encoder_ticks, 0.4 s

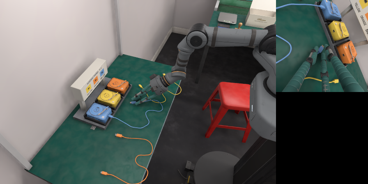R joints 60 -61 90 85 -17 -56 108, 679 -13 26, 68 40 -62, 54 31 79, 27. Torso joints 857. Camera 373 676 880, 27 -64 -72, -92 -39 -1
2733,1353,3075,3018,1860,1410,3279,27,857

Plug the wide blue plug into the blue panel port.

2727,1360,3090,3003,1859,1410,3279,0,857
